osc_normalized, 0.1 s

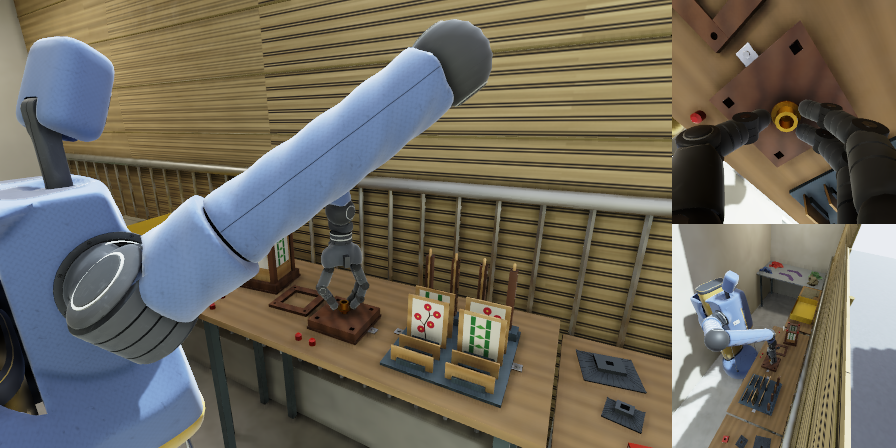R 607 -102 63, -1 0 -100, 88 -47 -1, 30, tips 0 -27 176, 15 26 178, -15 26 178. Base. Camera -55 -762 595, 67 68 -31, 70 -71 -4

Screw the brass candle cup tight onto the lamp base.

[0.000, 0.000, 0.000, 0.000, 0.000, 0.000, 0.73, 0.000, 0.000, 0.000, 0.000, 0.000, 0.000, 0.000, 0.000, 0.000, 0.000, 0.000, 0.000]
